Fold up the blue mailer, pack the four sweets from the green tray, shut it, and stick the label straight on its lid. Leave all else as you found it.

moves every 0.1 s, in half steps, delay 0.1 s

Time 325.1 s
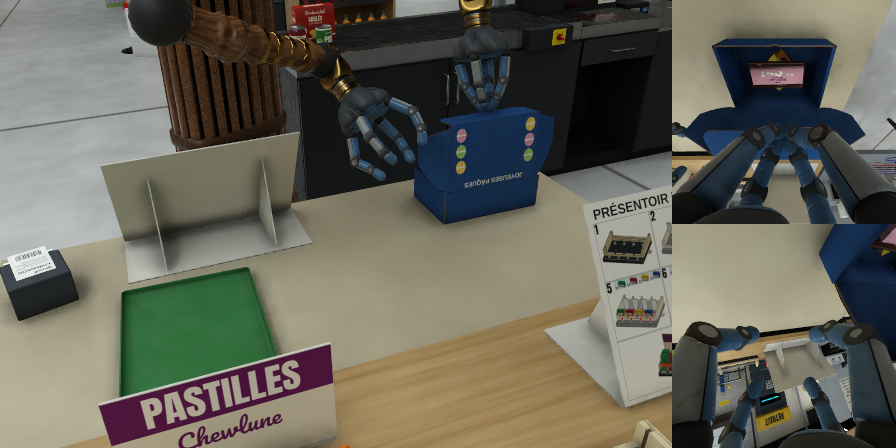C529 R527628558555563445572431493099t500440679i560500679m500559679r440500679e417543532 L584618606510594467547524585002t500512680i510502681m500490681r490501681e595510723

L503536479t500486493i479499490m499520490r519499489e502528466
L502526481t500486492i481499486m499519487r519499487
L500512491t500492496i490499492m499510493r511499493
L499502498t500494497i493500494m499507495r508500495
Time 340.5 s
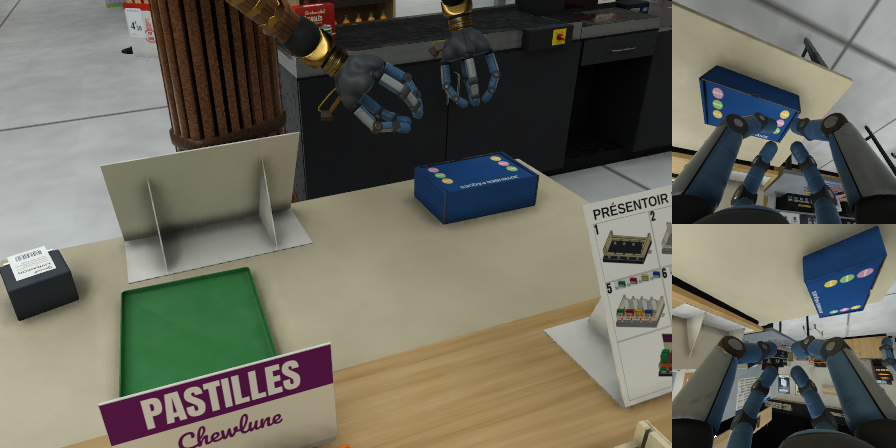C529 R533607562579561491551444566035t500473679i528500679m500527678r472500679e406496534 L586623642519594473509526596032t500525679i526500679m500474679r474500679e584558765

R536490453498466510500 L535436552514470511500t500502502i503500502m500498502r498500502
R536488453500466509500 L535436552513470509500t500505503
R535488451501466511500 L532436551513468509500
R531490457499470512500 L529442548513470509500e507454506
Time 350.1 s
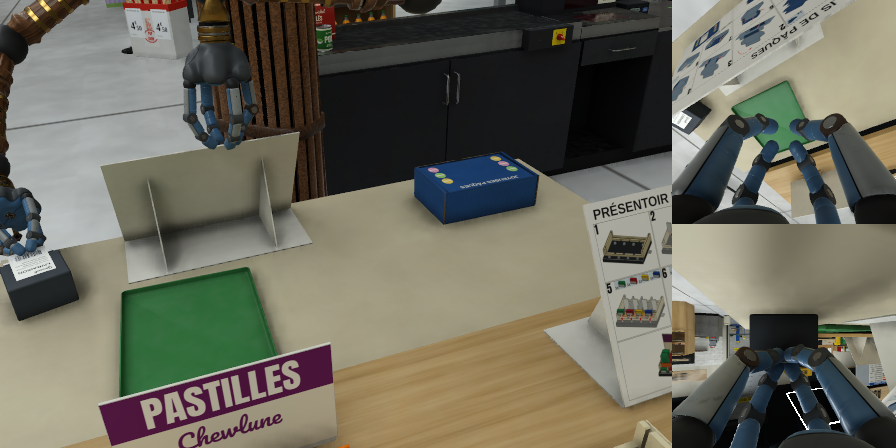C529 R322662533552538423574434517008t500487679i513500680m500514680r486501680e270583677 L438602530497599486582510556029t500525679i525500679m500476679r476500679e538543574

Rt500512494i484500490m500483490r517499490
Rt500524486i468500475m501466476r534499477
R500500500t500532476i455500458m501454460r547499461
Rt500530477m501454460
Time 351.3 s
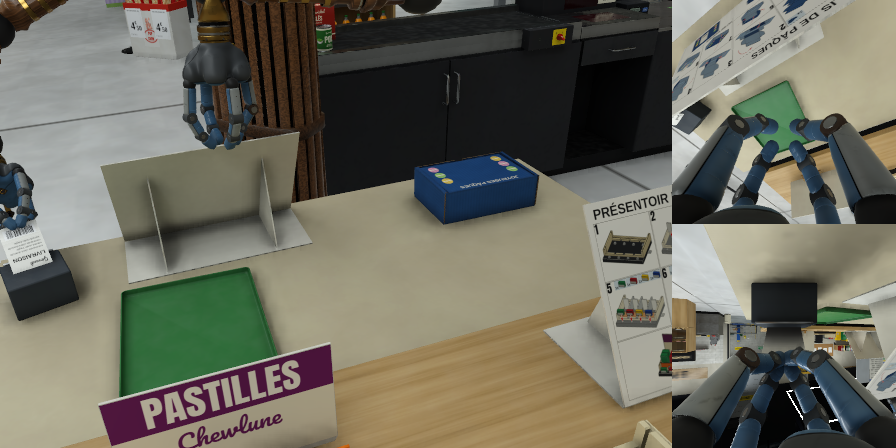C529 R320645535551538423574435517000t500492676i509501678m499511678r490501678e263572680 L438602530497599486582510556029t500525679i525500679m500476679r476500679e538543574

R499480503i467499474m500467475r533499475
Rm500466475
Rm500467475r533499475
hold
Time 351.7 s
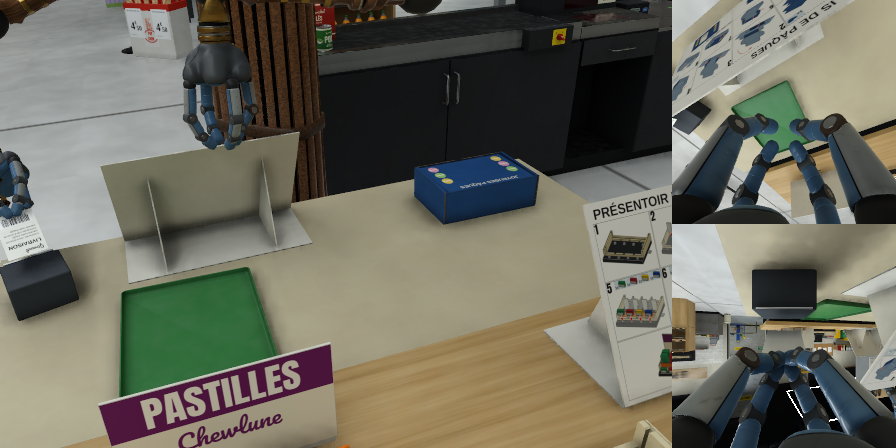C529 R320641536551538423574435517000t500492677i509501678m499511678r490501678e261566680 L438602529497599486582510557029t500525679i525500679m500476679r476500679e538543574

Rt500519487
R500496504
R500496504
hold
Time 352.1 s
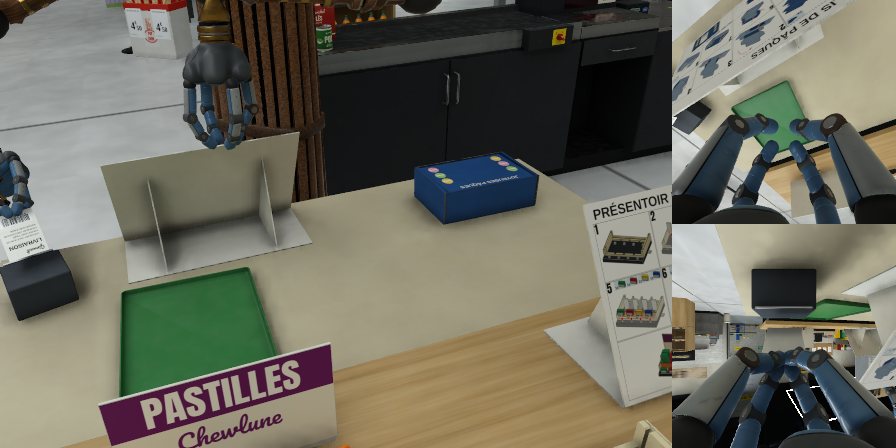C529 R320641536552538423574435517000t500492677i509501678m499511678r490501678e261566680 L438602530497599486582510557029t500525679i525500679m500476679r476500679e538543574

R499498503
hold
hold
R502454505
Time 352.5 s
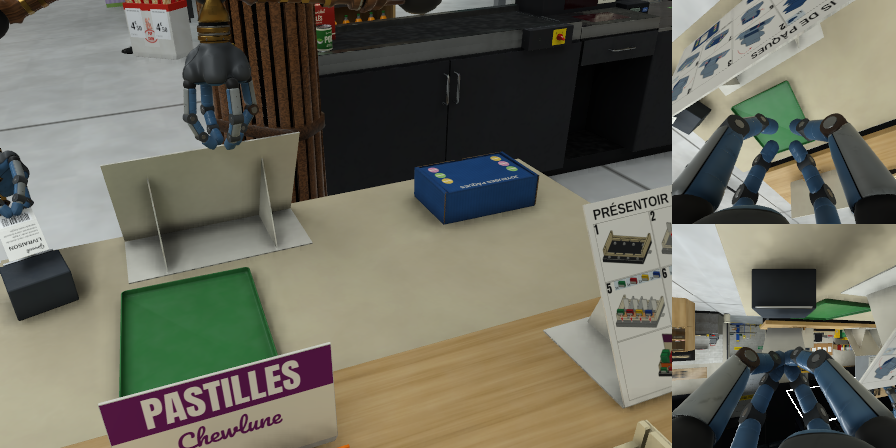C529 R320641536552538423574435517000t500492677i509501678m499511678r490501678e260566680 L438602529497599486582510557029t500525679i525500679m500476679r476500679e538543574

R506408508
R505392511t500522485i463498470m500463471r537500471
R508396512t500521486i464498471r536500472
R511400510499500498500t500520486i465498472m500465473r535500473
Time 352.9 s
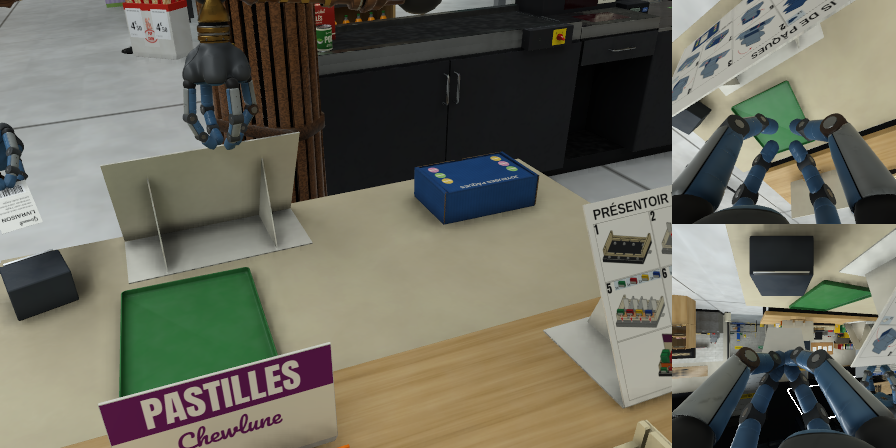C529 R321622537551538423574435517000t500492677i509501678m499511678r490501678e256553682 L438602530497599486582510556029t500525679i525500679m500476679r476500679e538543574

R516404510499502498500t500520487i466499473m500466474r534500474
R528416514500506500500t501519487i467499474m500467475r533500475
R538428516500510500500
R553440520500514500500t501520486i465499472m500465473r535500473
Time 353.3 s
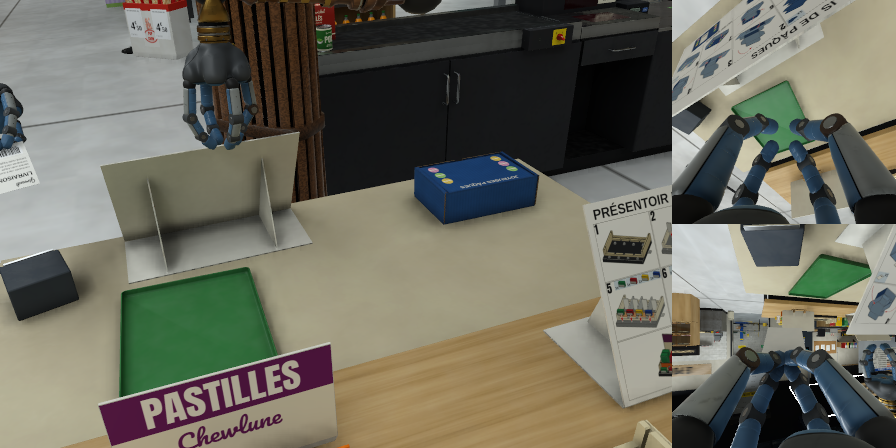C529 R326603539548538421574435514000t500492677i509501678m499511678r490501678e253536683 L438602529498599486582510557029t500525679i525500679m500476679r476500679e538543574

R565452523500520500500t501519487i467499474m500467475r533499475
R578468526500524500500r533499476
R588480528500528500500t501520486i466499473m501465473r534499473
R595486529500530500500t501523484i462499469m501461469r538499469
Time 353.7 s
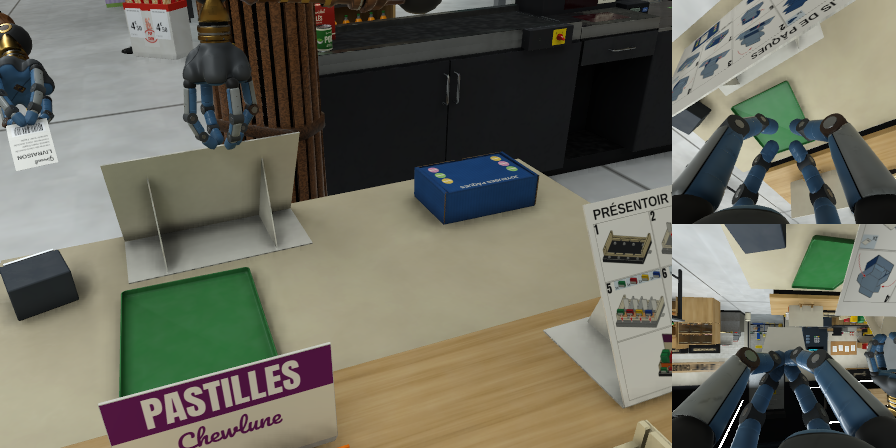C529 R341594544535539415576435501000t500491677i509501678m499511678r490501678e253532682 L438602530498599486582510557029t500525679i525500679m500476679r476500679e538543574

R599490529500532500500t501527480i457499462m501456462r543499462
R601494529500532500500e552566406
R599494529500532500500e570560389
R599492529501532502500
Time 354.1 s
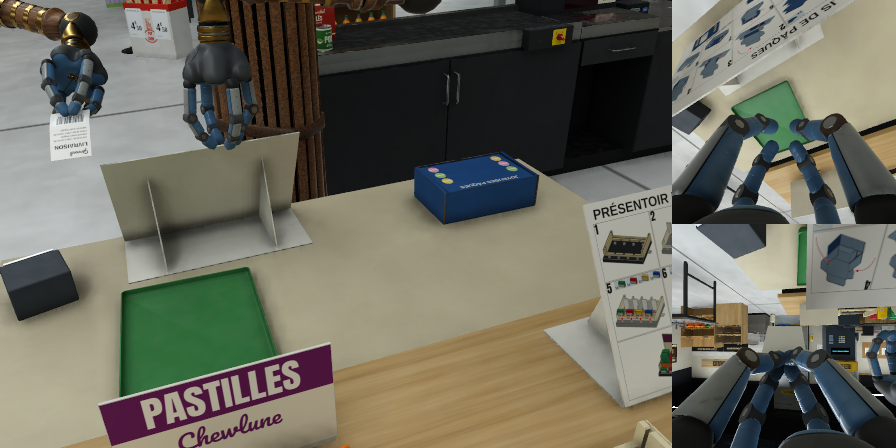C529 R361592550514539409574435483000t500492677i509501678m499510678r490501678e260544667 L438602529498599486582510557029t500525679i525500679m500476679r476500679e538543574

R597492528501532502500
R594494527500532500500
R591496526500532500500e629552388
R577496524501528502500
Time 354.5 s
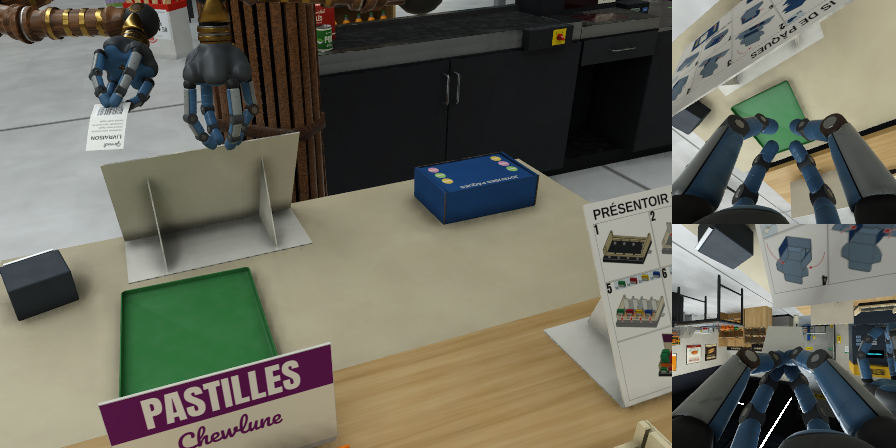C529 R381590556493540409568435466000t500492677i509501678m499510678r490501678e281557642 L438602529498599486582510557029t500525679i525500679m500476679r476500679e538543573

R544496515
hold
Rt501526480i458499462m500458463
Rt501521485i464499470m500464471r536500471
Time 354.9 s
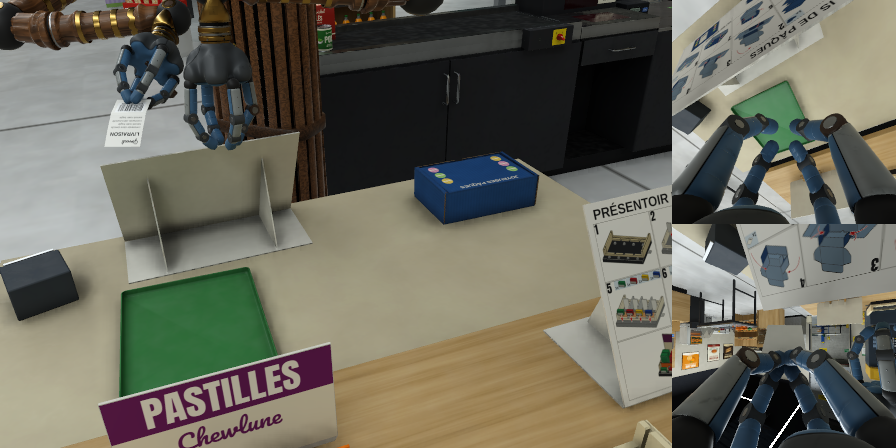C529 R389590558484541410565436459000t500492677i509501678m499510678r490501678e297562630 L438602529497599486582510557029t500525679i525500679m500476679r476500679e538543573

Rt501518488i468499475m500468476r532500476
Rt501518488
R505500502t501518488
R503500501
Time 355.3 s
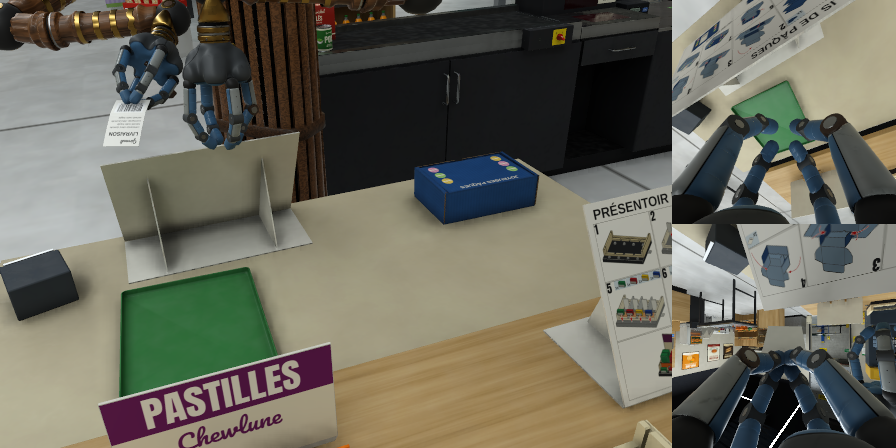C529 R389590558484541410565436459000t500491677i509501678m499510678r490501678e297562630 L438602529497599486582510557029t500525679i525500679m500476679r476500679e538543573

hold
Rt501518488m501467476
Rt501518488
Rt501518488
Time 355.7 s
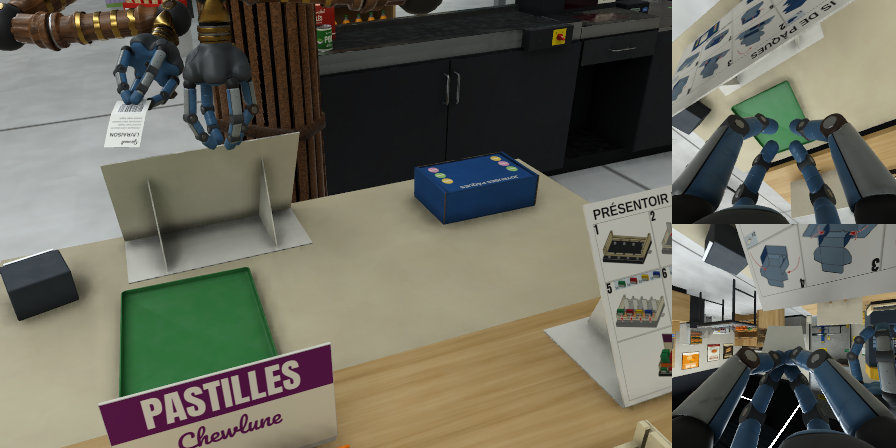C529 R389590558484541410565436459000t500491677i509501678m499510678r490501678e297562630 L438602529497599486582510557029t500525679i525500679m500476679r476500679e538543573

Rt501518488 B498502501
Rt501518488m501467475 B494507505
Rt501518488 B488513510
B482519514
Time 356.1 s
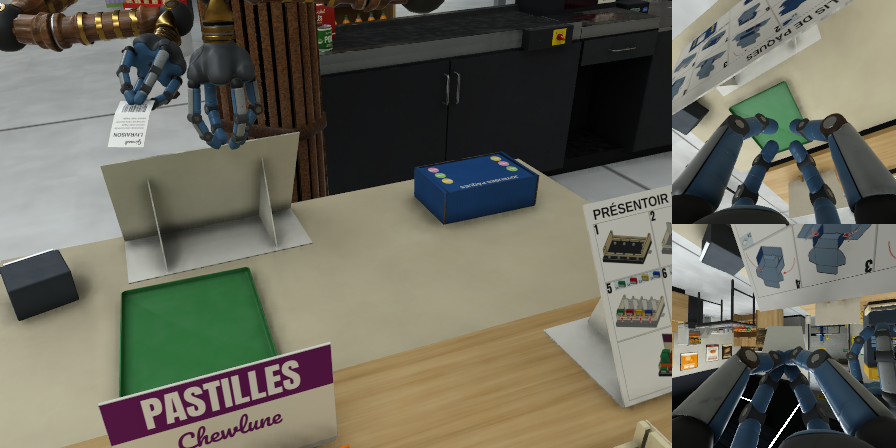C529 R393590558485541410565436460000t500491677i509501678m499510678r490501678e299562629 L442602530498599486581510557029t500525679i525500679m500476679r476500679e540543574

R507496506500502500500 B476525518
B471530523
B467535527
B463539529
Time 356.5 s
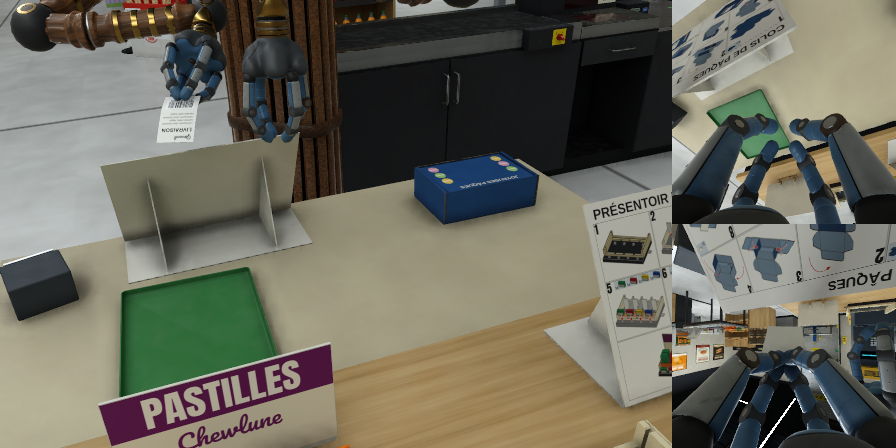C529 R418590561490541409567436464000t500491677i509501678m499510678r490501678e319563626 L469602536499599486578510562029t500525679i525500679m500476679r476500679e562543585

B460542532
B457544535
B454547537
B452548537
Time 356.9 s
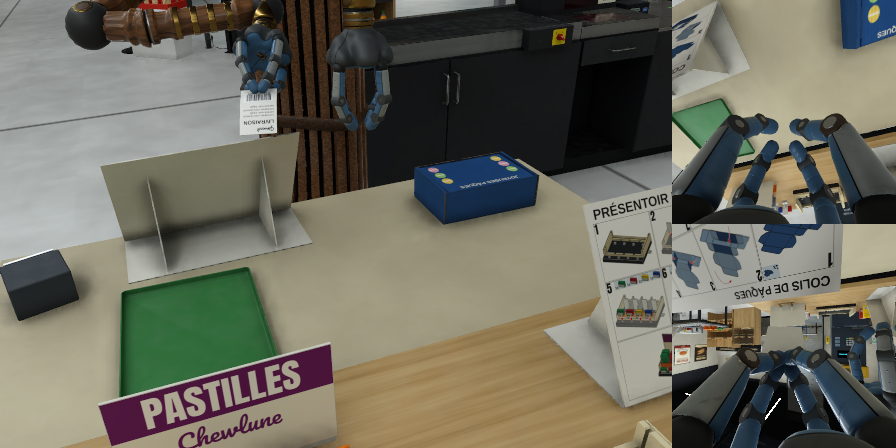C529 R459590568499541409571436471000t500491677i509501678m499510678r490501678e351563623 L511602549500599486571510570029t500525679i525500679m500476679r476500679e597543606

B452549538
B452549539
B453549538
B454547536
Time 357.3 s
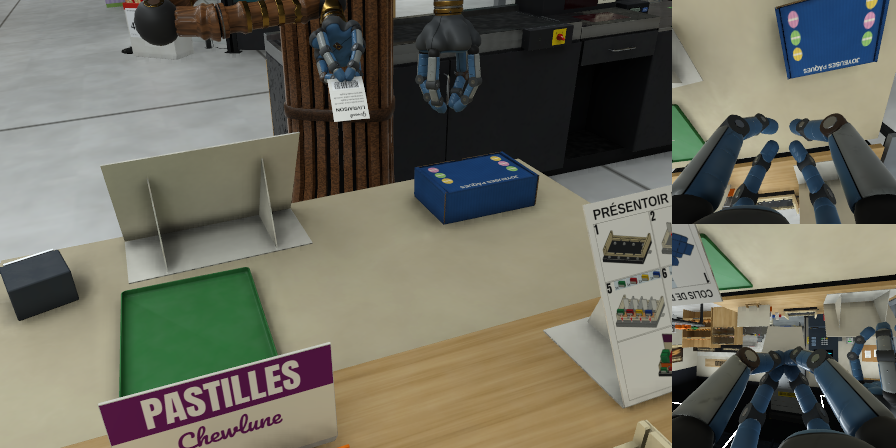C529 R504590582510541409574436479000t500491677i509501678m499510678r490501678e390563624 L559602569501599486562510578029t500525679i525500679m500476679r476500679e637543636

B456545535
B459542533
B463539530
B467534527
